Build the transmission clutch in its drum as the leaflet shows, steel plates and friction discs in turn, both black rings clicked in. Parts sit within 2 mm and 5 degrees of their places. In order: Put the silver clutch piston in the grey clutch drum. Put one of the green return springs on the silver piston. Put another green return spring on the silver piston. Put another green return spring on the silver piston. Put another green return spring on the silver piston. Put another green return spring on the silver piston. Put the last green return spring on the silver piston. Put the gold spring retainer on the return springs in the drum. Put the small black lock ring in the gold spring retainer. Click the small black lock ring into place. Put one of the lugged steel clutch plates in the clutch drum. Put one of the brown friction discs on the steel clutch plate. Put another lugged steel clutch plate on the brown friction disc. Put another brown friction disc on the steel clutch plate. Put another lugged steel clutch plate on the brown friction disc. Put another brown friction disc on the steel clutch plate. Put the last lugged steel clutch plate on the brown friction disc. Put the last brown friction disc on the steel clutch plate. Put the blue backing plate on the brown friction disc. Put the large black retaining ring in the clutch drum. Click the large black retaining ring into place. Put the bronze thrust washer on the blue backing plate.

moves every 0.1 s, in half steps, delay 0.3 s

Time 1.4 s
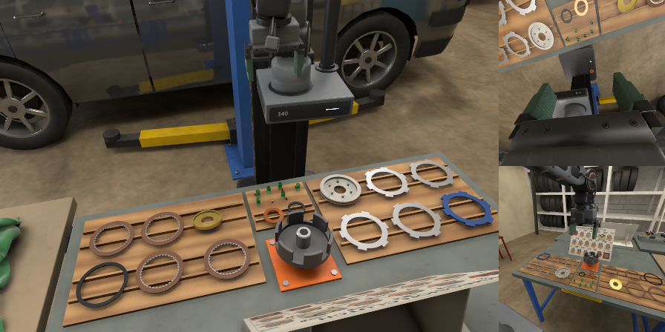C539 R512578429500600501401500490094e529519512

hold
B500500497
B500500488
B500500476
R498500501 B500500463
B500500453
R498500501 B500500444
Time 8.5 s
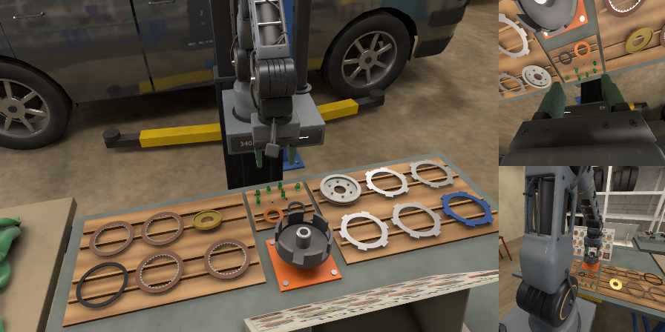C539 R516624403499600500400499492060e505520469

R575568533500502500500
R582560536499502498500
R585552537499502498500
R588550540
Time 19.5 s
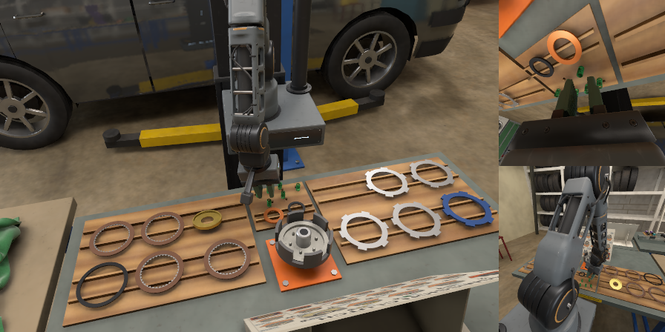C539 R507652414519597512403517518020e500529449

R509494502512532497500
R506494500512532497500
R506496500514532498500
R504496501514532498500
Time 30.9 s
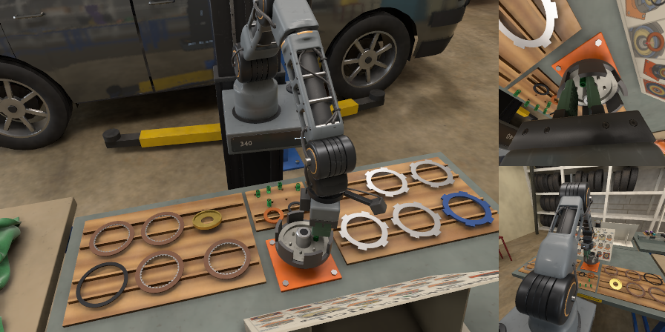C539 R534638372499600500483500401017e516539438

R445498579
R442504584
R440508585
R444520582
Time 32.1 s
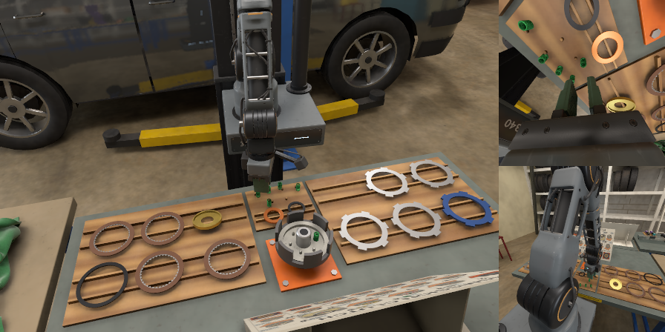C539 R501653420500600500483500401020e502526455

R497504505500500500500
hold
hold
R502508499
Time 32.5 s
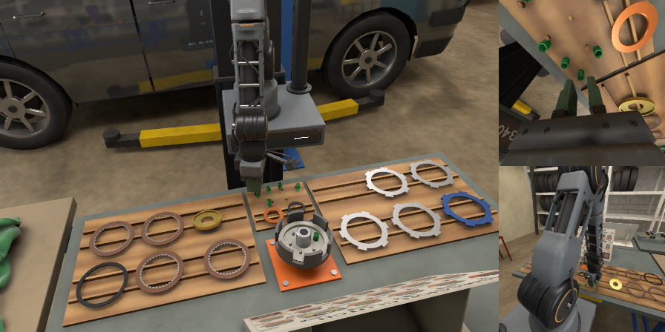C539 R499656422500600500483500401020e500527453

R502518499
R499522498
R500518500
R500510500
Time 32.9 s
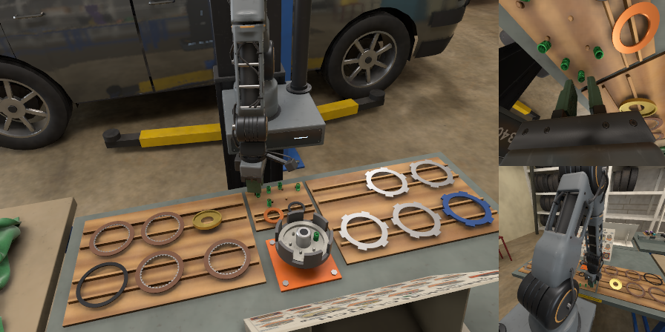C539 R499659422500600500483500401020e500528451

hold
hold
R500500500500500500489
hold
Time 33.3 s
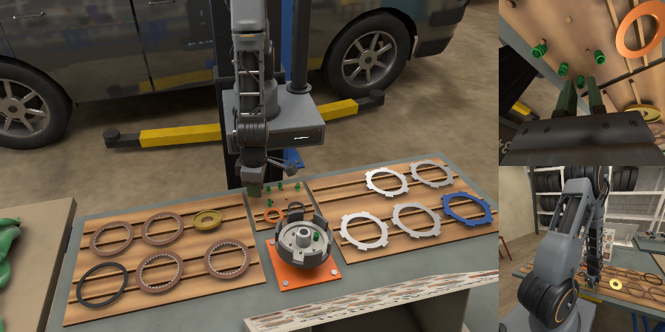C539 R499661422500600500483500401020e500530448

hold
hold
hold
hold
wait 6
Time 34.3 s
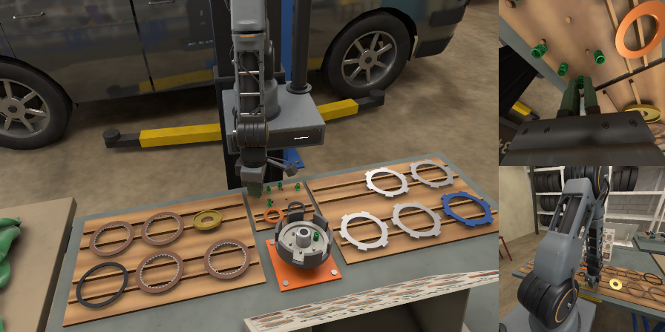C539 R499661422500600500483500401010e500530448

R500490500
R500478500
R501470502
R501464498
R506460478
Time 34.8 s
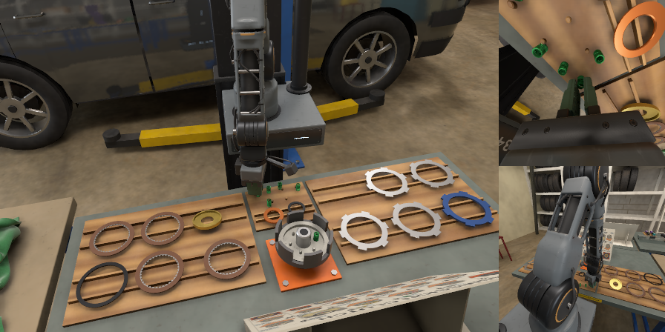C539 R499658422500600500483500401010e500528450

R513458457
R519450439
R522444430
R523442425
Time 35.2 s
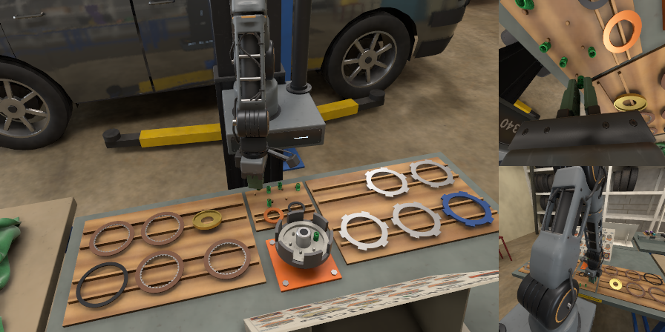C539 R501650417500600500483500401010e501524457

R523444425
R524452421
R527464416
R527478410
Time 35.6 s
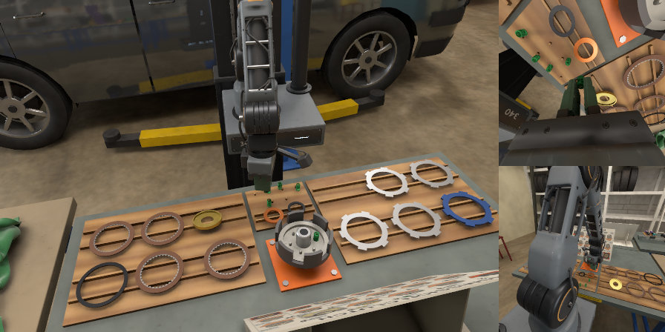C539 R506637401500600500483500401010e503524458

R527492408
R527504410
R525510418
R516518446
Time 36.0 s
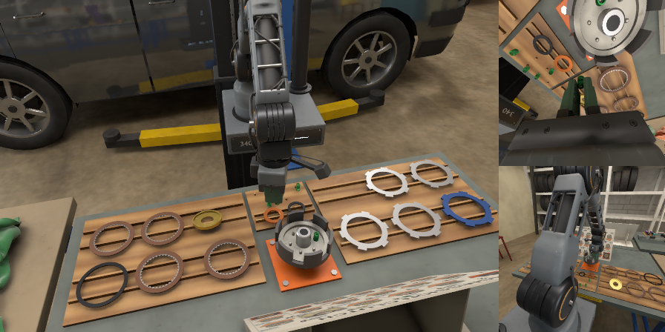C539 R512632382500600501483501402010e506529449

R509520471
R503512489
R501504498
hold
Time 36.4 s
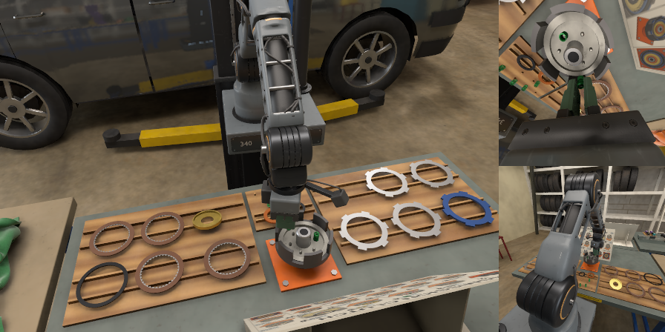C539 R516635369500600501483501402010e508537439

hold
R500514500
R500528500
R500530500
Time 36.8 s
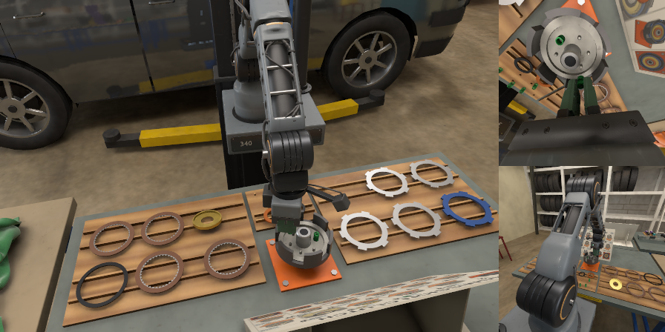C539 R516636369500600500483500402010e508537439

R498524501
R498522501
R500522500
R500520500
